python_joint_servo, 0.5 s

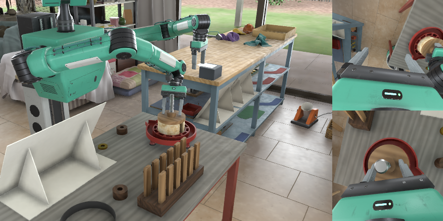R joints 109 -15 -121 77 -74 89 157, 547 93 146, 14 -49 -86, -96 -27 0, 64. L joints 97 62 -79 102 97 -106 41, 559 378 304, 0 -1 -100, 0 -100 1, 110. Torso joints 581. Base. Camera 1111 -1149 768, -39 82 -41, 90 44 2
right.servo_j([1.899, -0.262, -2.109, 1.339, -1.290, 1.562, 2.740])
right.gripper.move(0.064)
left.servo_j([1.693, 1.084, -1.376, 1.775, 1.694, -1.845, 0.715])
left.gripper.move(0.110)
torso.move(0.581)
base.move(0.000, 0.000, 0.000)

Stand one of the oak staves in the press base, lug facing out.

right.servo_j([1.996, -0.175, -2.014, 1.364, -1.211, 1.608, 2.733])
